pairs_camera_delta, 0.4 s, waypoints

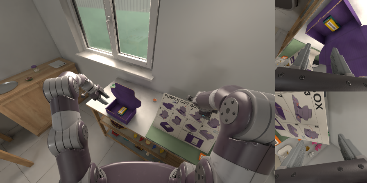R 419 114 609, 62 34 71, 40 -91 9, 80. L -228 63 771, 50 58 65, -5 -73 68, 50. Base. Camera 828, 0 -72 -69

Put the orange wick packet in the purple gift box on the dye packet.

R: position x=+12 y=+124 z=+16 rotation rx=-15.1 ry=+7.9 rz=+21.9 | L: position x=+0 y=+0 z=+0 rotation rx=+0.0 ry=-0.1 rz=+0.1 | base forward=+0 left=+0 turn_left=+0.0
